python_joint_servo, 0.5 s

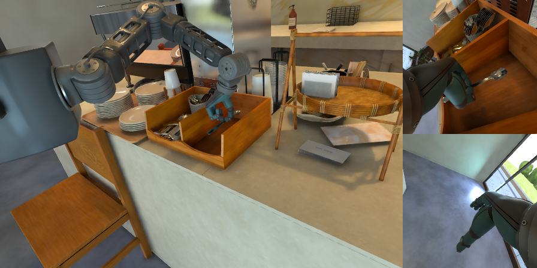R joints 123 12 -102 93 -94 78 -98, 526 67 1180, 0 0 -100, 100 0 0, 96, tips 15 -12 123, 21 106 124, 4 106 125, -13 107 122. L joints 61 140 -88 117 107 -91 -172, 58 620 975, 16 10 -98, 81 56 19, 0, tips 18 -34 107, 19 -52 108, 7 -43 69, -10 -41 61. Torso joints 345. Base. Camera 796 328 1396, -84 23 -50, 34 93 -14
right.servo_j([2.151, 0.201, -1.776, 1.624, -1.647, 1.356, -1.705])
right.gripper.move(0.096)
right.move_thumb(0.015, -0.012, 0.123)
right.move_index(0.021, 0.106, 0.124)
right.move_middle(0.004, 0.106, 0.125)
right.move_ring(-0.013, 0.107, 0.122)
left.servo_j([1.066, 2.438, -1.543, 2.038, 1.873, -1.581, -3.000])
left.gripper.move(0.000)
left.move_thumb(0.018, -0.034, 0.107)
left.move_index(0.019, -0.052, 0.108)
left.move_middle(0.007, -0.043, 0.069)
left.move_ring(-0.010, -0.041, 0.061)
torso.move(0.345)
base.move(0.000, 0.000, 0.000)

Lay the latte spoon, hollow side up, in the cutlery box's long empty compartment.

left.servo_j([1.072, 2.361, -1.680, 2.016, 1.803, -1.444, -2.982])
left.move_thumb(0.017, -0.036, 0.106)
left.move_index(0.019, -0.050, 0.107)
left.move_middle(0.007, -0.043, 0.068)
left.move_ring(-0.010, -0.042, 0.060)
